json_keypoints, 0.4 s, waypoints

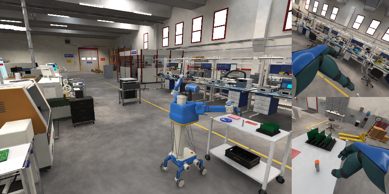R 628 -426 1016, 43 -5 -90, -12 -99 0, 46, tips 15 17 124, 21 78 125, 4 79 125. L 530 412 1476, 69 -63 -35, -70 -70 -14, 96, tips 15 12 123, 21 -106 124, 4 -106 125. Base. Camera -1611 -1599 1805, 48 84 -23, 87 -50 -1
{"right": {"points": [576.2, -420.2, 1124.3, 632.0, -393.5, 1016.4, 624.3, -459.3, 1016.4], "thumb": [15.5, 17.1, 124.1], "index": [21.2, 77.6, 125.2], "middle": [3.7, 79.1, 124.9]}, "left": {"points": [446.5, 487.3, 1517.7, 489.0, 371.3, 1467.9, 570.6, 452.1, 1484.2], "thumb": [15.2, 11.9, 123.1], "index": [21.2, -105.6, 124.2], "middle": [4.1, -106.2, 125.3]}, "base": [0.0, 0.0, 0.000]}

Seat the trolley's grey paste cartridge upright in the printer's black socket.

{"right": {"points": [654.8, -438.7, 1064.6, 713.5, -415.7, 957.0, 699.9, -482.1, 956.7], "thumb": [15.5, 15.1, 124.1], "index": [21.4, 78.1, 125.5], "middle": [3.7, 78.1, 124.9]}, "left": {"points": [446.8, 487.5, 1517.7, 489.3, 371.5, 1467.8, 570.9, 452.3, 1484.1]}, "base": [0.0, -0.1, 0.000]}
